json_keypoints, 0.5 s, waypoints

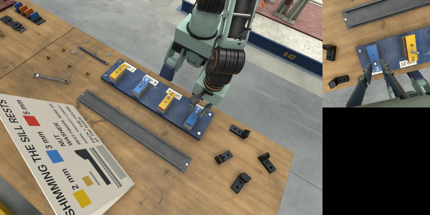R 385 183 86, -1 0 -100, 0 -100 0, 29. Base. Camera 752 194 689, -43 -20 -88, -55 83 8
{"arm": {"points": [385.4, 183.1, 206.2, 384.7, 207.3, 86.2, 384.7, 158.2, 86.3]}, "base": [0.0, 0.0, 0.000]}

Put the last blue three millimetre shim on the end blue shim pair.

{"arm": {"points": [385.3, 183.1, 195.0, 384.7, 204.9, 74.9, 384.7, 160.6, 75.0]}}
